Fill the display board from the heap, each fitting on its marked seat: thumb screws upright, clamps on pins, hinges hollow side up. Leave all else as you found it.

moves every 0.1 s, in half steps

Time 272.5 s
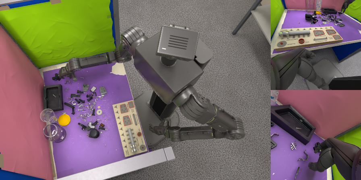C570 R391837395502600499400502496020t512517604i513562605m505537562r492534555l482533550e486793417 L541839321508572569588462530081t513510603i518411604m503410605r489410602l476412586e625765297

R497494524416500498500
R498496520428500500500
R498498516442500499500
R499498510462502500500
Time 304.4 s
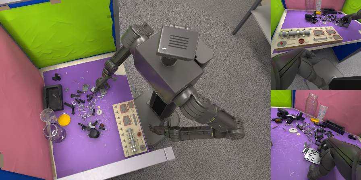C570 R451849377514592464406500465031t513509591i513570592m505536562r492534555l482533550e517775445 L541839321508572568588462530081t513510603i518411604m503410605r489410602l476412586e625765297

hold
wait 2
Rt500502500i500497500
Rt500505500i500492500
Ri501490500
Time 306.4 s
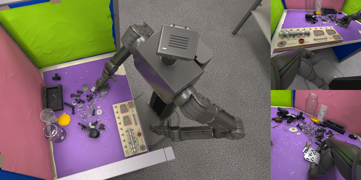C570 R451849376514592464406500465022t514514591i514562591m505537557r492535551l482534546e517776445 L541839321508572568588462530081t513510603i518411604m503410605r489410602l476412586e625765297

R500496500
R500490500
R500484500
R500478500
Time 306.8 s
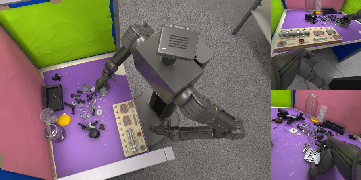C570 R452848377514592464406500465022t513514591i514562591m505537557r492535551l482534546e517775445 L541839321508572568588462530081t513510603i518411604m503410605r489410602l476412586e625765297

R500476500
R498472500
R498472500t500502499
R498472500
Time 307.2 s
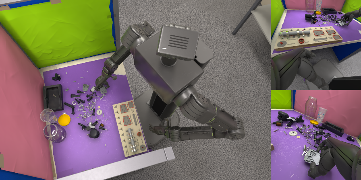C570 R451844377514592464406500465022t513514591i514561591m505537557r492535551l482534546e518774446 L541839321508572568588462530081t513510603i518411604m503410605r489410602l476412586e625765297

R500480500t501502499
hold
hold
hold
hold
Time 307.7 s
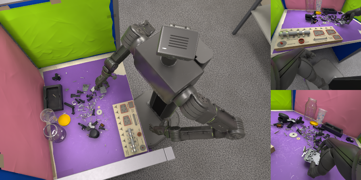C570 R451842377514592464406500465022t514515591i514561591m505537557r492535551l482534546e518773447 L541839321508572568588462530081t513510603i518411604m503410605r489410602l476412586e625765297

hold
R502494480499494488500
R505488460501490472500
R510478431501482454500
R517472409503478438500
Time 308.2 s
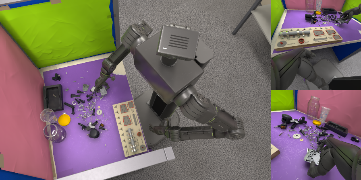C570 R453840372525590465408510461022t514515591i514561591m505537557r492535551l482534546e513775447 L541839321508572568588462530081t513510603i518411604m503410605r489410602l476412586e625765297

R527464390502476428500
R539458378505478424500t499502499i501496499
R553454371506486430500i501495499m500500499e396554421
R567454373507496444500t499503499r500500499l500500499e410542427
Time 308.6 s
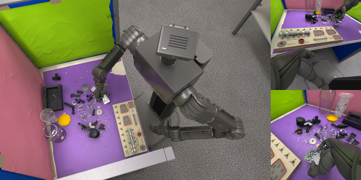C570 R459834354560574471423543452021t513515591i514561591m505537557r492535551l482534546e495783439 L541839321508572568588462530081t513510603i518411604m503410605r489410602l476412586e625765297

R586458381508512469500i501494499m500501498e442528445
R603464393509526495500r500501498l500500498e495526455
R617474413507540527500m500501498e575526461
R623484430504548553500i501495499m500500499e650522461
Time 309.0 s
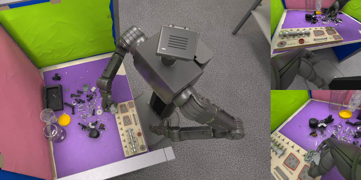C570 R473829337564570469424552462022t513515591i514561592m505538555r492535549l482534544e491788431 L541839321508572569588462530081t513510603i518411604m503410605r489410602l476412586e625765297

R615496445498550570500t500501499i500496499e693504468
R602510454489542577500t500502499m500499501r500499501l501500501e682486475
R578528455478522568500e614484489
R556544452472498551500t500503499i501495498e551490496
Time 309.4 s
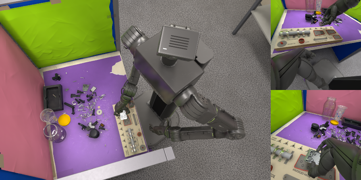C570 R488831329525586456403519482021t513515591i514561592m505537555r492535549l482534545e517788426 L541839321508572569588462530081t513510603i518411604m503410605r489410602l476412586e625765297

R535554462474488531500e510498497
R517556476482486514500i501494498m500501499r500501499e496502496
R507542491l500501499e494502497
R502526498e496502498
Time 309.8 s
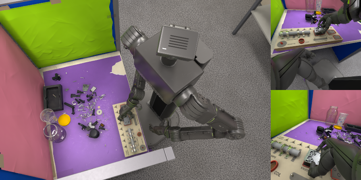C570 R492839323517583447403504475022t513515591i514561592m505537555r492535549l482534545e518788426 L541839321508572569588462530081t513510603i518411604m503410605r489410602l476412586e625765297

Ri501495499e498502500
Rt500502499i501497499m500500501l500500501
Rr500499501l500499501
Ri500496499m500499502
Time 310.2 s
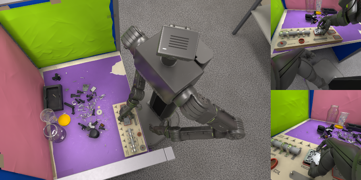C570 R492840323517583447403504475022t513515591i514561592m505538555r492535549l482535545e518788426 L541839321508572569588462530081t513510603i518411604m503410605r489410602l476412586e625765297

Rl500499501
hold
R498500502502498498500
R498500502503496492500
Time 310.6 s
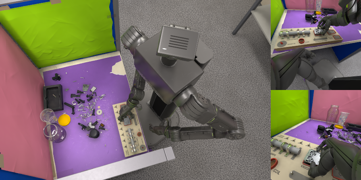C570 R492840323517583447403504474021t513515591i514561592m505537557r492535550l482534545e518788426 L541839321508572569588462530081t513510603i518411604m503410605r489410602l476412586e625765297

R498500502506494487500
R498500502506492481500
R498502502506492483500
R498504502
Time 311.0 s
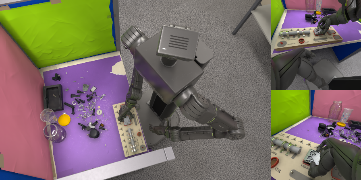C570 R492841324525583450405512471021t513515591i514561592m505537557r492535550l482534545e513789426 L541839321508572569588462530081t513510603i518411604m503410605r489410602l476412586e625765297

R498506502503496494500
R500508500
R500508500
R500506500
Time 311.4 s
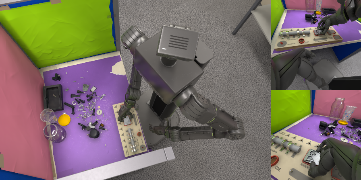C570 R492842324528583452406515470021t513515591i514561592m505537557r492535550l482534545e511789426 L541839321508572569588462530081t513510603i518411604m503410605r489410602l476412586e625765297

hold
hold
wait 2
Rt500501499i500498499
Rt500501500i500500501
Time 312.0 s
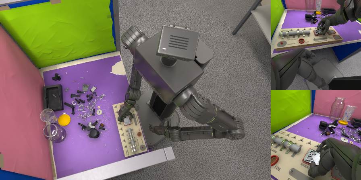C570 R492842324528583452406515470021t513515591i514561592m505537557r492535550l482534545e511790426 L541839321508572569588462530081t513510603i518411604m503410605r489410602l476412586e625765297

Rt500499500i500501500
Rt500498500i500502500
Rt499497500i499503500
Rt499496500i499504500
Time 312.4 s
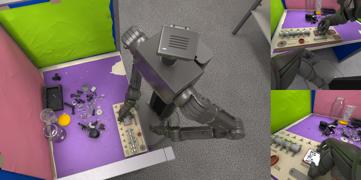C570 R492842324528583452406515470024t513513591i514562591m505537557r492535550l482534545e511790426 L541839321508572569588462530081t513510603i518411604m503410605r489410602l476412586e625765297

Rt498496500i499509500m500500502r500500502l500500501
Ri499510500m500500504r500499503l500500502
Rt500499500m500500504r500498503l500500502
Ri500501500m500500504r500499503l500500502
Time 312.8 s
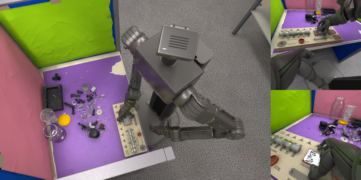C570 R492842324528583452406515470032t511509591i513572591m505537560r492534552l482533547e511790426 L541839321508572569588462530081t513510603i518411604m503410605r489410602l476412586e625765297

Ri500498500r500500503l501499503
Rt501500499
Rl500500501
Rl500500501
R498490504
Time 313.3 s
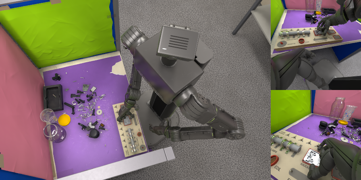C570 R492842324528583452406515470031t513510591i513570591m505537562r492534555l482533550e511790426 L541839321508572569588462530081t513510603i518411604m503410605r489410602l476412586e625765297

R497470512
R485452522504504502500
R469442537511510507500e499488522
R446448552522520517500e506490517
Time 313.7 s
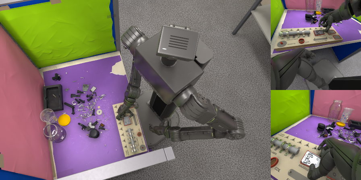C570 R491836326527584453405514472031t513510591i513570591m505537562r492534555l482533550e511788429 L541839321508572569588462530081t513510603i518411604m503410605r489410602l476412586e625765297

R420460567533530526500e513492508
R402476579540536535500e516496498
R389484586544538539500e532500488
R383492587543538541500e541502479
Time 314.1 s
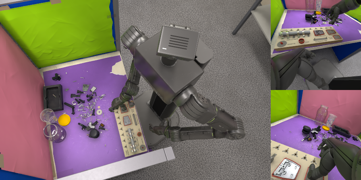C570 R477832337506594466401503489031t513510591i513570591m505537562r492534555l482533550e513787429 L541839321508572569588462530081t513510603i518411604m503410605r489410602l476412586e625765297

R381496589544538539500e546504471
R383502591540534535500e531504473
R380506593537530531500
R380510595533524524500
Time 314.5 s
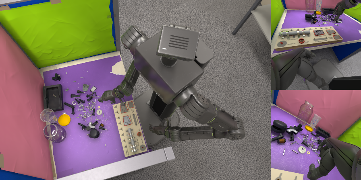C570 R458832352484598488401485505031t513510591i513570591m505537562r492534555l482533550e518788426 L541839321508572569588462530081t513510603i518411604m503410605r489410602l476412586e625765297

R378512594528520515500e483508492
R378514596522516505500e474508497
R380518597515512492500e474508497
R388518594508508483500e457504509
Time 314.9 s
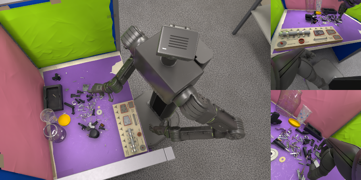C570 R440834366479598502403479512031t513510591i513570591m505537562r492534555l482533550e514789426 L541839321508572569588462530081t513510603i518411604m503410605r489410602l476412586e625765297

R397518589503504474500
R412516578499500472500
R426514566495500471500
R446510548495498475500
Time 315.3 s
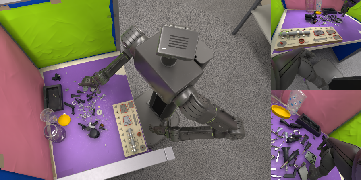C570 R426837379493600503401493513031t513510591i513570591m505537562r492534555l482533550e504788430 L541839321508572569588462530081t513510603i518411604m503410605r489410602l476412586e625765297

R468504529
hold
hold
R500500502
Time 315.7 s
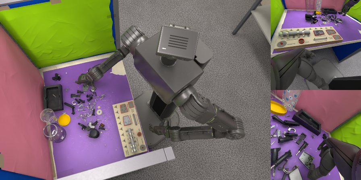C570 R422837383500600501401500512031t513510591i513570591m505537562r492534555l482533550e500788432 L541839321508572569588462530081t513510603i518411604m503410605r489410602l476412586e625765297

hold
hold
R500516500
R500534500
R500550498500502500500
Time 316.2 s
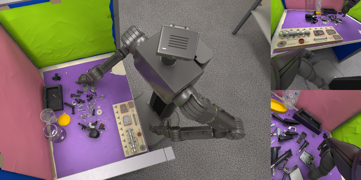C570 R422840383500600501401500513031t513510591i513570591m505537562r492534555l482533550e500788431 L541839321508572568588462530081t513510603i518411604m503410605r489410602l476412586e625765297

R500556498
R500552500
R500542500
R500528500
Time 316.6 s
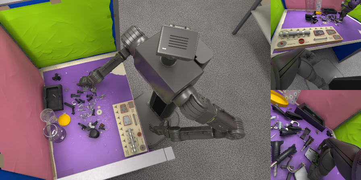C570 R422848383500600501401500513031t513510591i513570591m505537562r492534555l482533550e501789429 L541839321508572569588462530081t513510603i518411604m503410605r489410602l476412586e625765297

hold
hold
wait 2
R500502500t500502500i500497500
Rt501505500i501492500
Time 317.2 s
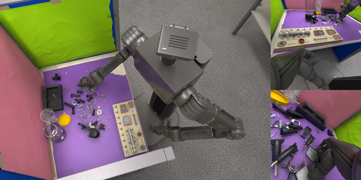C570 R422849383500600501401500513030t513510591i513568591m505537562r492534555l482533550e501789428 L541839321508572569588462530081t513510603i518411604m503410605r489410602l476412586e625765297

hold
Rt501505500
Rt500504500
Rt500501500l500500499
Rt500503499i501496499m500500497r500500498l500500498
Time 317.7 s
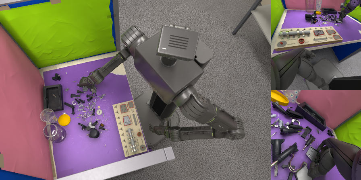C570 R422849383500600501401500513023t513514591i514563591m505537562r492534555l482533550e501789428 L541839321508572569588462530081t513510603i518411604m503410605r489410602l476412586e625765297

Rl501500498
Rt500504499i501495499r500500497l501500498
Rm500500497l501500498
R500496500i500495499r500500498l500500498
R500490500m500500497r500500498l500500498
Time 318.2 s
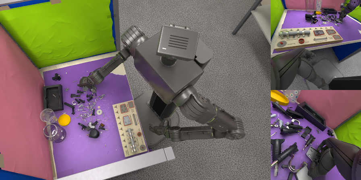C570 R422849383500600501401500513022t513515591i514563591m505537558r492534552l483533547e501789428 L541839321508572569588462530081t513510603i518411604m503410605r489410602l476412586e625765297

R500484500m500500497r500500498l500500498
R500478500
R500474500r499501498l500501499
R500472500
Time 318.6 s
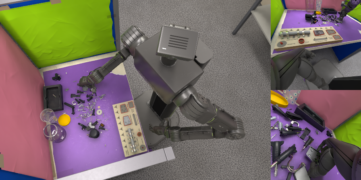C570 R422847383500600501401500513022t513515591i514563591m505537555r492534550l482533545e501789429 L541839321508572569588462530081t513510603i518411604m503410605r489410602l476412586e625765297

R500470500e492494513
R500472500e492494513
R500480500m500501499r500501499l500501499e493496509
Re498498504
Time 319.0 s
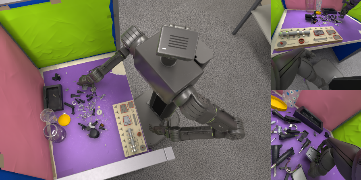C570 R422842382500600501401500513022t513515591i514563591m505537555r491534549l482534545e500788430 L541839321508572569588462530081t513510603i518411604m503410605r489410602l476412586e625765297

hold
hold
hold
R506496481500486500500
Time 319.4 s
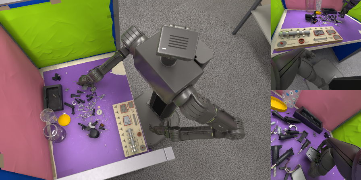C570 R422842382500600501401500513023t513515591i514563591m505538554r492535548l482535544e500788430 L541839321508572569588462530081t513510603i518411604m503410605r489410602l476412586e625765297

R513492459498470502500
R524488430498448504500
R533486409495432505500
R544484386493416509500
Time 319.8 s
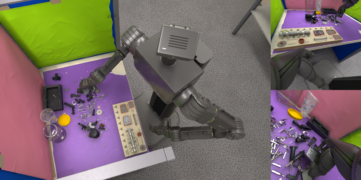C570 R425840372498600500401498487023t513515591i514563591m505538554r492535548l482535544e498787433 L541839321508572569588462530081t513510603i518411604m503410605r489410602l476412586e625765297

R549482371491406509500
R557480362491400511500
R563482358491398511500e409482505
R569482359492398513500
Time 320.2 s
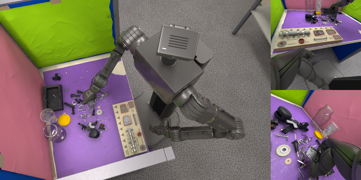C570 R433837351493600494421491440023t513515591i514563591m505538554r492535548l482535544e488785435 L541839321508572568588462530081t513510603i518411604m503410605r489410602l476412586e625765297

R573482360492398513500
R579480362492400515500
R584480367490400515500
R592478372490400517500
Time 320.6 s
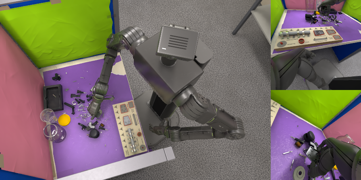C570 R445835329490599486463484409023t513515591i514563591m505538554r492535548l482535544e473784430 L541839321508572568588462530081t513510603i518411604m503410605r489410602l476412586e625765297

R599476381492400517500
R605476394492400519500
R611476410494398519500
R612478435496396518500
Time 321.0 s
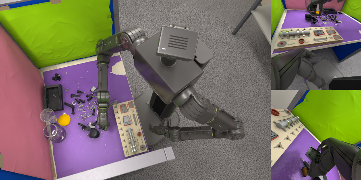C570 R462831312490597477516479404023t513515591i514563591m505538554r492535548l482535544e459781419 L541839321508572569588462530081t513510603i518411604m503410605r489410602l476412586e625765297

R609482463500396518500
R599488498504396515500
R588492526509396513500
R574498553513396512500
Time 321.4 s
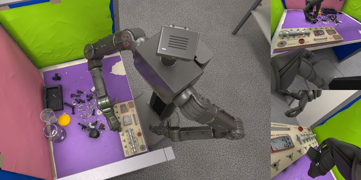C570 R477829311494597475566485426023t513515591i514563591m505538554r492535548l482535544e445773407 L541839321508572569588462530081t513510603i518411604m503410605r489410602l476412586e625765297

R562504574517396510500
R550510588521396509500
R539514599525398509500
R530518604527400507500
